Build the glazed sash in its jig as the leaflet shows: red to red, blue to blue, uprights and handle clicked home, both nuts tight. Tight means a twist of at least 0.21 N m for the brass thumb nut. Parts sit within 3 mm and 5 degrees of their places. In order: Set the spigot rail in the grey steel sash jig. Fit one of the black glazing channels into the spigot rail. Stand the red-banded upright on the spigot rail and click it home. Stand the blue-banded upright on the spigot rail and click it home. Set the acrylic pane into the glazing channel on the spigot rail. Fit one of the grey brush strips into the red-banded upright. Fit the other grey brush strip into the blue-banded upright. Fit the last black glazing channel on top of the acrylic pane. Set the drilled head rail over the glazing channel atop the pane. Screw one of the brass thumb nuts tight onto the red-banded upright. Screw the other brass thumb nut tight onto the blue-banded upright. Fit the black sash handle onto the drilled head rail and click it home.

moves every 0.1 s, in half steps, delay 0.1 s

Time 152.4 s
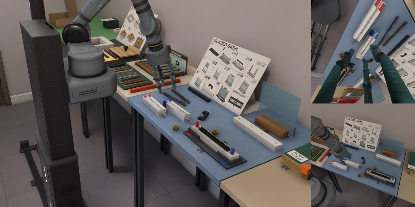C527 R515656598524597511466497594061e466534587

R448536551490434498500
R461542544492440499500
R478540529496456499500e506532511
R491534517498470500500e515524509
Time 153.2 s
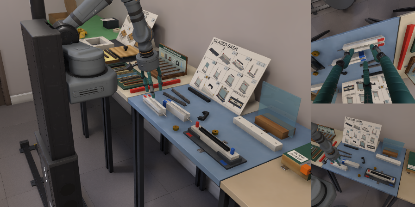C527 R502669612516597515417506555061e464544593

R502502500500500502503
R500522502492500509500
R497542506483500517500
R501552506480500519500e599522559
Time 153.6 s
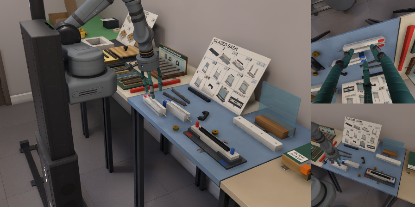C527 R502670612514598513416505555064e468544596

R503554505485498518500
R498546500490500512500e567536535
R498538500495500507500e534536523
R500534502
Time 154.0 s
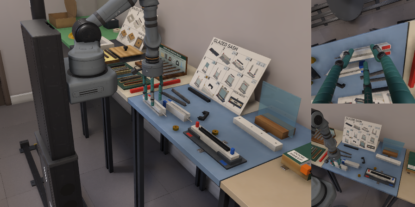C527 R502682612501600501416500554064e488550607

R500532502
R500524500
R500510500
hold
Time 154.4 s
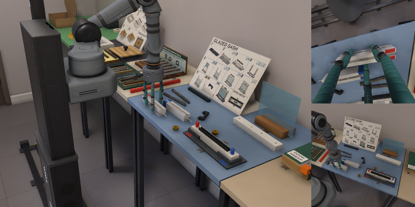C527 R502688613500600500416500554064e491556609

hold
R500500500500500500460
R500500500500500500460
R500500500500500500460
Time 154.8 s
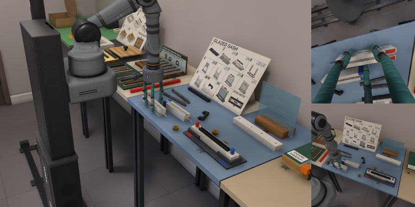C527 R502689613500600500416500554063e491557609

R500500500500500500460
R500500500500500500490
R500500500500500500490
R500500500500500500490
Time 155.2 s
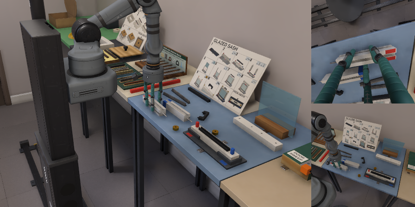C527 R502689613500600500416500554052e491557609

hold
hold
hold
R500474500501506506500
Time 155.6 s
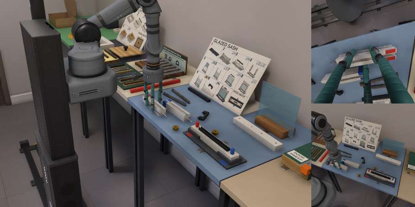C527 R502689613500600500416500554051e491557609

R500448498503512515500
R501444492510524532500
R504452487516536546500
R511460484521542553500
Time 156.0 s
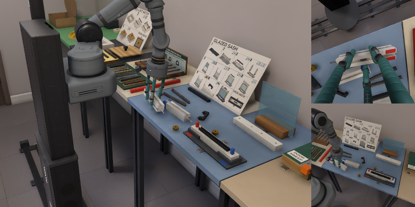C527 R501679612484599505425484564051e492551604

R514462478520544555500
R518466471520544555500
R521468465521546553500
R523470464523546553500
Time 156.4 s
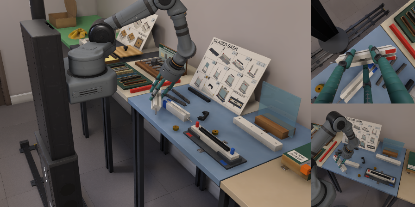C527 R505671606453583529461451578051e511555588

R525472462523544553500
R528472460523544553500
R528472460523544553500
R530472461523542553500
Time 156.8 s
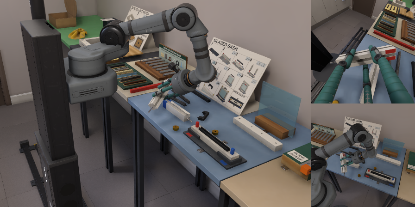C527 R510665598440553559512433573051e530569564

R532472459522542555500
R532472459522542555500
R534472457522542555500
R536474458520540555500
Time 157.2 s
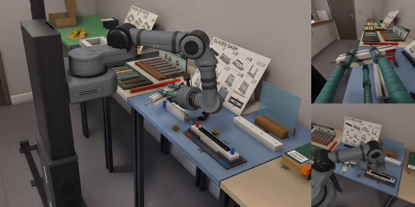C527 R517659589447517583559437550051e538588539

R536476458520540555500
R536476458522540555500
R539476456522540555500
R539478456520538555500
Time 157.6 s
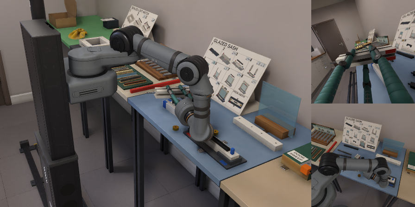C527 R525654579474485595591464519051e535605518

R539480456520538557500e448540438
R539482456520538557500e441530444
R536484458520538557500
R538486458520538557500
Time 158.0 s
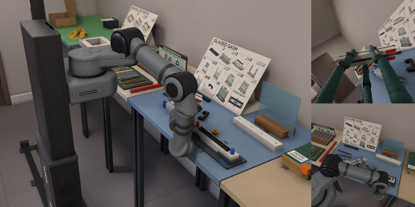C527 R534650570513468594599505488051e524614504

R536488458518536556500
R536492458518536556500
R534496459518536556500
R531500463518536556500
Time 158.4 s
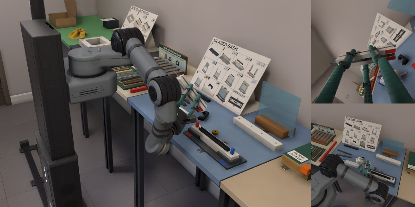C527 R542648561553469579580548465051e510613493

R529506465516536556500
R524514470515534552500
R516518477514532547500
R511518486512524537500
